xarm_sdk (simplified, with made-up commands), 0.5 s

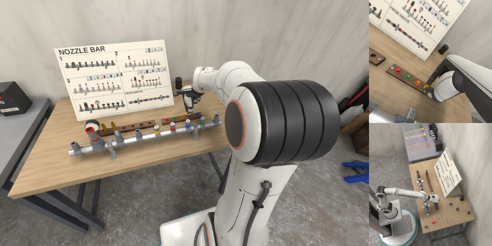R 639 -67 62, 1 0 -100, 100 -1 1, 0, tips 21 49 176, 23 78 178, 9 62 97, -14 57 86, -30 56 77. Base. Camera 20 133 597, 69 -20 -70, -28 -96 0
arm.set_servo_cartesian([639.3, -66.8, 62.1, 179.6, 0.2, 89.4])
arm.set_gripper_position(0)
arm.move_thumb(21.2, 49.3, 175.9)
arm.move_index(23.0, 78.3, 177.7)
arm.move_middle(9.2, 61.6, 96.9)
arm.move_ring(-13.7, 56.9, 86.3)
arm.move_little(-29.7, 56.5, 77.5)
base.move(0.0, 0.0, 0.0)

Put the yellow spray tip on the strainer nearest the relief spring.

arm.set_servo_cartesian([587.0, 18.4, 117.0, 179.8, 0.2, 89.4])
arm.move_thumb(22.2, 55.8, 174.2)
arm.move_index(23.6, 73.2, 176.0)
arm.move_middle(9.3, 61.9, 90.9)
arm.move_ring(-14.6, 58.6, 80.4)
arm.move_little(-30.2, 58.3, 72.9)
base.move(0.1, -0.1, 0.0)
